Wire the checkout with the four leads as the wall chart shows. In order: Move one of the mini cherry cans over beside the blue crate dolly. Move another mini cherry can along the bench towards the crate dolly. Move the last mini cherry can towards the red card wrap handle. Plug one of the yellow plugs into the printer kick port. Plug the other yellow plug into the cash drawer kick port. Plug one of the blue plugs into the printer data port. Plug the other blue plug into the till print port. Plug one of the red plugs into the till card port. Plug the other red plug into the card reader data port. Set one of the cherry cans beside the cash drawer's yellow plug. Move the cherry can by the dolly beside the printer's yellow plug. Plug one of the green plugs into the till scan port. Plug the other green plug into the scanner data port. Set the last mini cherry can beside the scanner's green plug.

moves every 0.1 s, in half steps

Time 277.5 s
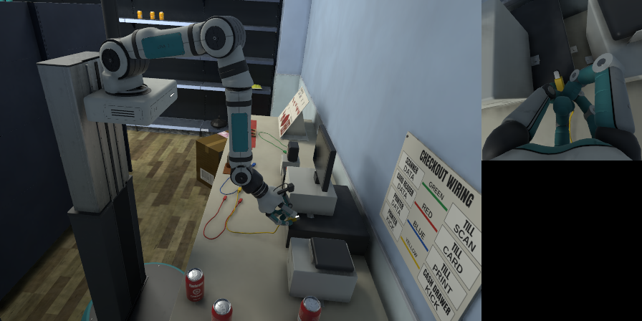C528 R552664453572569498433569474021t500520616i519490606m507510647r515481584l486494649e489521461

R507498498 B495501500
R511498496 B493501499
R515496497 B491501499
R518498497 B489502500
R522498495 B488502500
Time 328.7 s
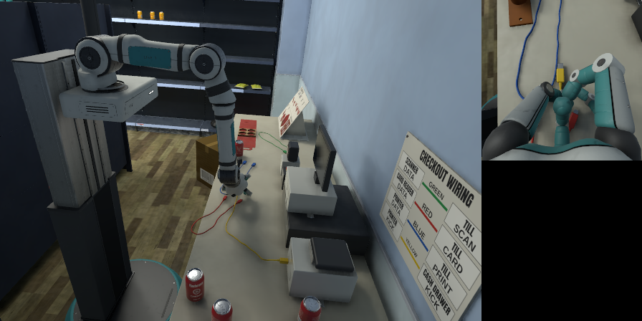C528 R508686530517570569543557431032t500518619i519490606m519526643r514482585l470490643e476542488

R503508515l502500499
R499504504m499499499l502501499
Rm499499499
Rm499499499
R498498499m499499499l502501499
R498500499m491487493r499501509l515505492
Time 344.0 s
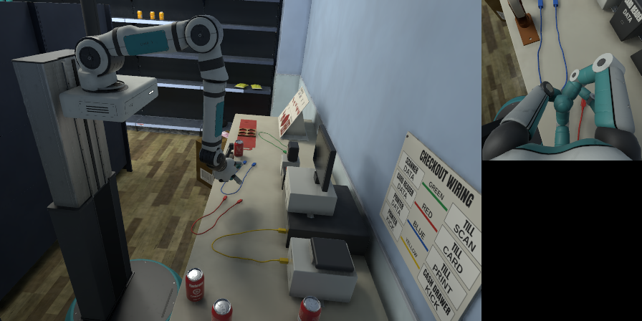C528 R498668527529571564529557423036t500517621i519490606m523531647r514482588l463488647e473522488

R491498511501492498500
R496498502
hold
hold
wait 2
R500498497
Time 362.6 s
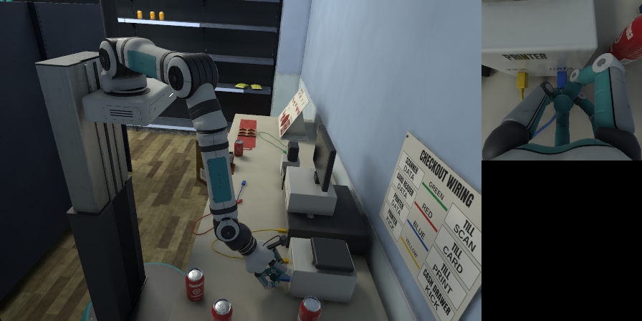C528 R540683406568573496435557449017t500517620i519490606m504509634r514482588l491499634e473541432

R496500499l511504491
R497500500m491492492l511506491
Rm491493492
hold
Rm505507505l492498505
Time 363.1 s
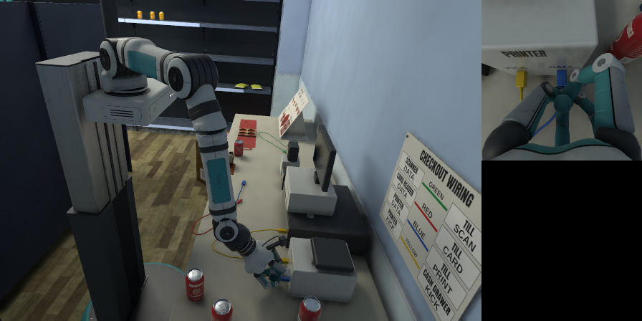C528 R539684406568573496436557449016t500517620i519490606m505507634r514482588l492498634e472542432

Rm505507500l492497500
hold
Rm506509502l491496501
Rm510514508l484495508
Rm510514508l484495508
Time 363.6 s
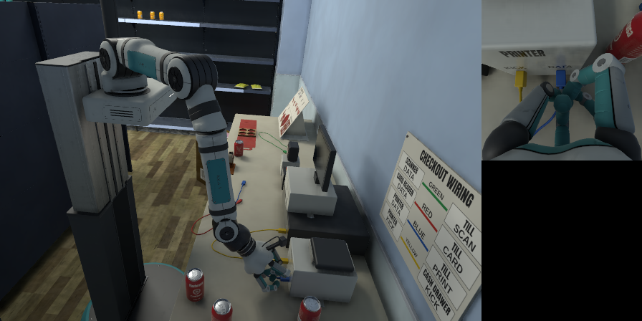C528 R539684405568573496435557449025t500517620i519490606m513518638r514482588l480493637e472542431

Rm508511506l486496506
Rm506507505l490497505
Rm504505504
Rl496499503
hold
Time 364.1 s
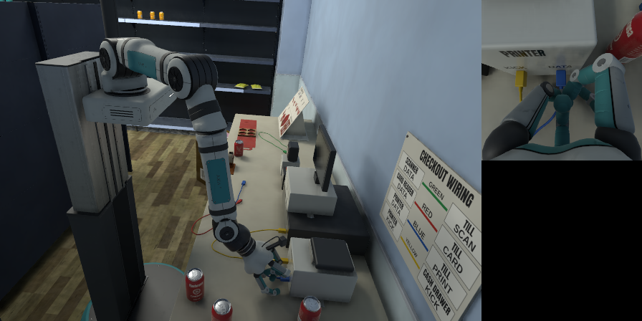C528 R539684405568573496435557449036t500517620i519490606m523531647r514482588l464488646e472542431

hold
R483476502r499500502
R468454507
R463442529500492500500r499500502
R465442554500482500500r499500502
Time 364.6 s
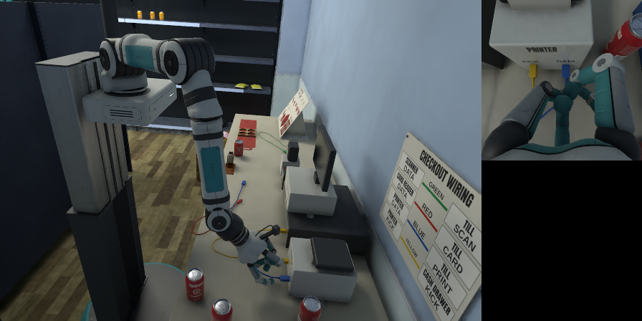C528 R533674409568573499438557447036t500517621i519490606m523532647r514482587l463488646e471532431

R475446575500476500500
R482456591500472500500
R484468601503470500500
R483480603502470501500
R483488603502470501500r499500502
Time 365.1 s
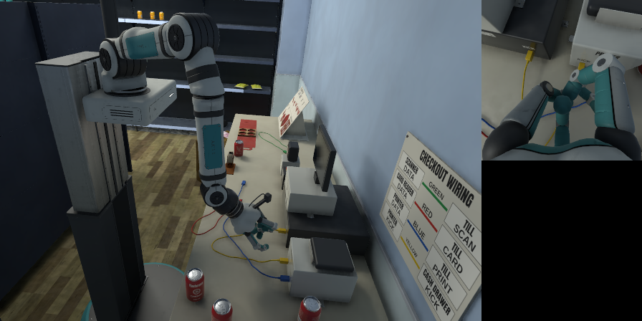C528 R529666432566574514451557434036t500517621i519490606m523532647r514482587l463488646e473520436

R483494603503470503500r499500502
R480498603503470503500
R482500604503470503500
R482498604502468501500
R483498603503468500500
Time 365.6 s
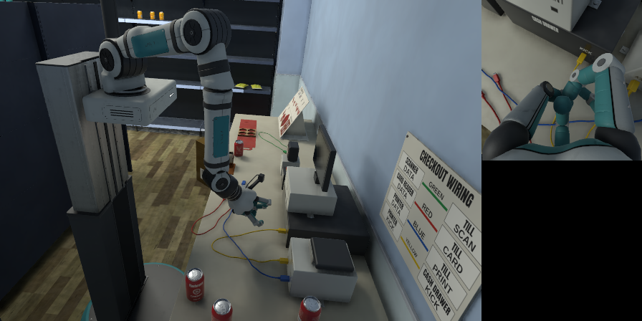C528 R524665464557575535473557423036t500517620i519490606m523532647r514483586l463488646e479517446

R483498603503466500500
R481500601501466498500r499500502
R483498603501466496500
R483498603503464497500
R483498600503464497500
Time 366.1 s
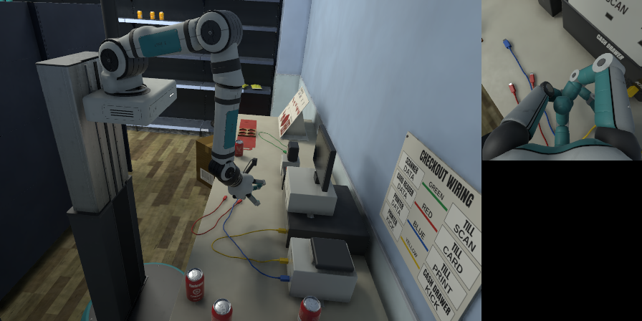C528 R519665492544573552500558419036t500517620i519490606m523532647r513483586l463488646e487518459

R482500597501464496500
R482500597499464494500
R484504595501464493500r499500502
R484514595502464494500
R484524595501464496500
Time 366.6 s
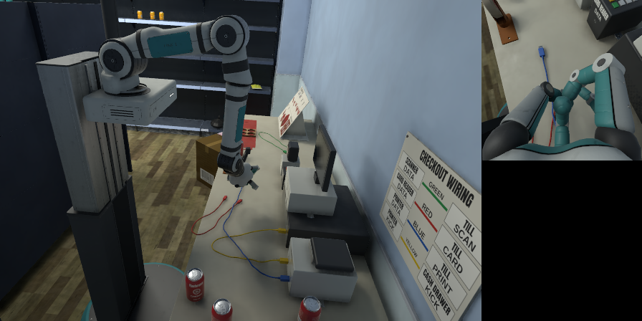C528 R515667516529571564527558423036t500517620i519490606m523532647r513483586l463488646e493520477

R485536594501466496500
R484546588501470498500
R489552574501478498500
R494554557501486498500r499500502
R498546537
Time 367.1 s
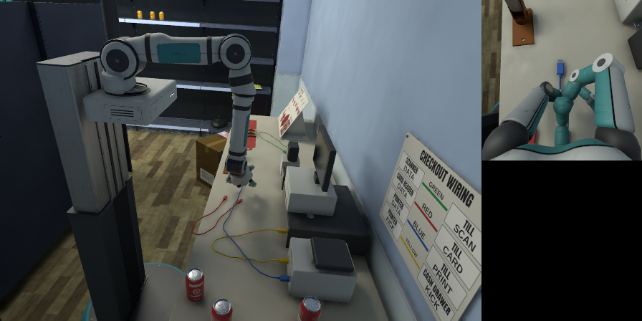C528 R512680539515571569546557432036t500517620i519490606m523532647r513483586l463488646e497534495

R499534520500498500500
R499516507
hold
hold
Rr499500502
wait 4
R498498496
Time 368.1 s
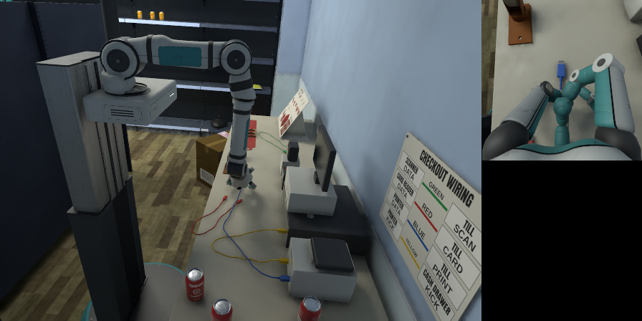C528 R512684541514571569546557432035t500517620i519490606m523532647r513483585l463488646e497539498

R498498493
R498498496r499500502
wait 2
Rm500499500l501500500
hold
Rm499498500l502500499
Rr499500502
hold
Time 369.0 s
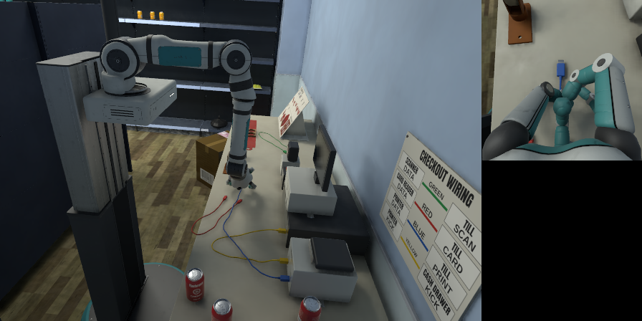C528 R512684541514571569546557432034t500517620i519490606m522530647r513484585l465488645e497539497

Rm499499499l502501499
Rm499499499
hold
Rm499499499l502501499
Rr499500502
Rm499499499
Rm499499499l502500499
R499500502m499499499
R500502516m499499499l502500499
R501506530501502498500m499499499l502501499
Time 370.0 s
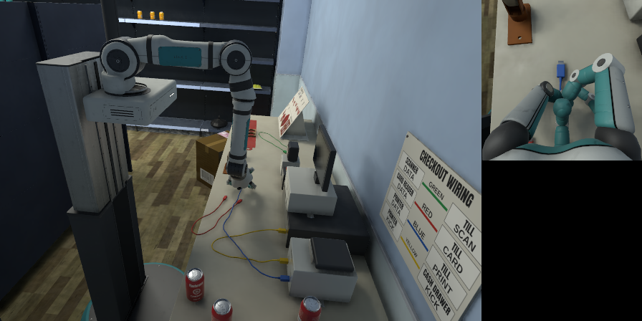C528 R512685542514571569546557432031t500517620i519490606m520527644r512484584l469490643e497539499

R501508527m499499499r499500502
R500508516m499499499l502501499
R499504504m499499499
Rm499499499l502501499
Rm499499499
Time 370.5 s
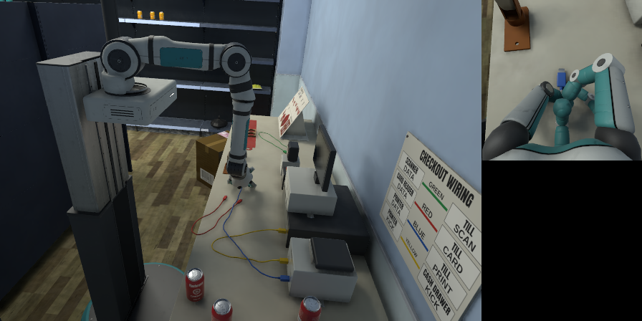C528 R513687547515570570546557432030t500517620i519490606m519526643r512484584l471491642e497541502

Rm499498499
R497500500m490487492r500499508l515505492
R499514502r500499508
R497528503497502500500m491488493l514504493
R499524502m493490495r499500506l512504495
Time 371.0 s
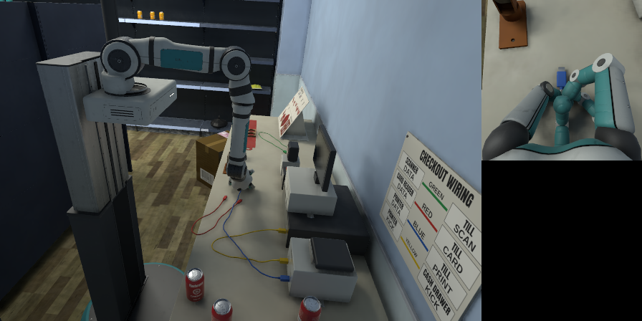C528 R513691548515571569545557431019t500517621i519490606m509511634r513483587l487495634e497544503

R498512499500500500500m493490495l511503495
Rm492492495l510504495
Rm491492494l510505494
Rm490492492l511506492
Rm490493492
